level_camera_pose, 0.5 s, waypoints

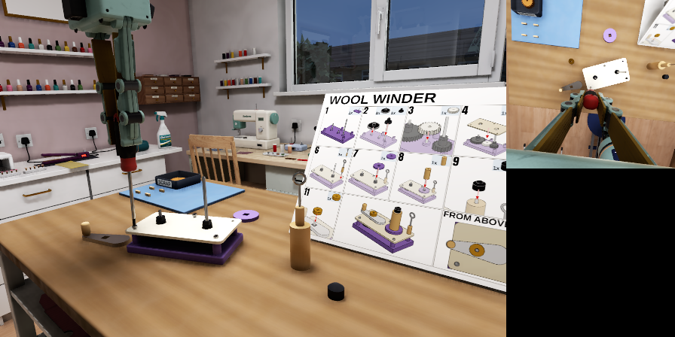R -221 50 552, 0 100 0, 75 0 -66, 31. Base. Camera 270, -1 22 98, 100 4 0
R445512388500600500575500434031 B500500500

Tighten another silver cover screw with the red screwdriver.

R445513387500600500502500400000
